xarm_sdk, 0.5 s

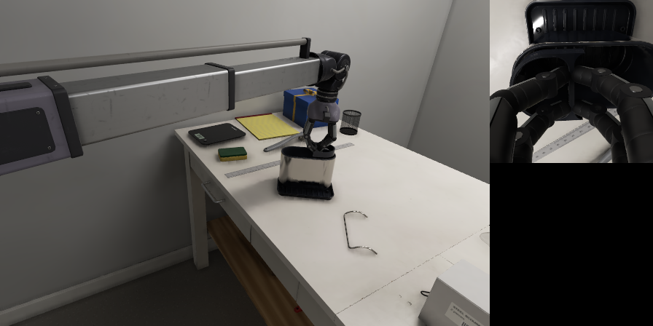R 276 -964 1003, 2 4 -100, 58 81 5, 0, tips 18 -7 145, 18 7 146, -18 7 146, -18 -7 145. Camera -348 -359 1394, 77 -43 -48, -48 -88 2
arm.set_servo_cartesian([275.9, -964.4, 1003.0, 177.4, -0.2, 144.2])
arm.set_gripper_position(0)
arm.move_thumb(18.4, -6.8, 144.7)
arm.move_index(18.4, 7.4, 145.5)
arm.move_middle(-18.4, 7.0, 145.5)
arm.move_ring(-18.4, -7.3, 145.1)

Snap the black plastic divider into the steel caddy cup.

arm.set_servo_cartesian([275.9, -964.4, 994.2, 177.4, -0.2, 144.2])
arm.move_thumb(18.4, 21.2, 126.6)
arm.move_index(18.4, -35.6, 109.6)
arm.move_middle(-18.4, -35.9, 109.5)
arm.move_ring(-18.4, 33.8, 114.0)
